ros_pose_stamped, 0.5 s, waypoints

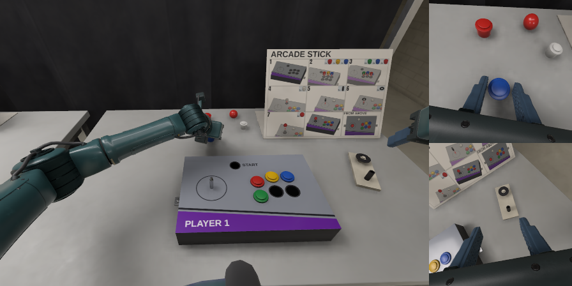R 436 -336 210, 60 -16 -78, -26 -96 -1, 60. L 658 86 31, 68 -11 -72, -17 -98 -1, 40. Base. Camera 113 10 456, 76 9 -65, 11 -99 0
right_pose: {position: {x: 0.4365, y: -0.3358, z: 0.2098}, orientation: {x: 0.936, y: -0.127, z: 0.326, w: 0.042}}
right_gripper: {position: 0.0598}
left_pose: {position: {x: 0.6585, y: 0.0860, z: 0.0308}, orientation: {x: 0.924, y: -0.082, z: 0.371, w: 0.029}}
left_gripper: {position: 0.0397}
base: {forward: 0.0000, left: 0.0000, turn_left: 0.000}

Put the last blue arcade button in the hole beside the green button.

right_pose: {position: {x: 0.4365, y: -0.3357, z: 0.2100}, orientation: {x: 0.936, y: -0.127, z: 0.326, w: 0.042}}
left_pose: {position: {x: 0.6585, y: 0.0860, z: 0.0418}, orientation: {x: 0.924, y: -0.082, z: 0.371, w: 0.029}}
left_gripper: {position: 0.0000}
base: {forward: -0.0001, left: -0.0001, turn_left: 0.000}
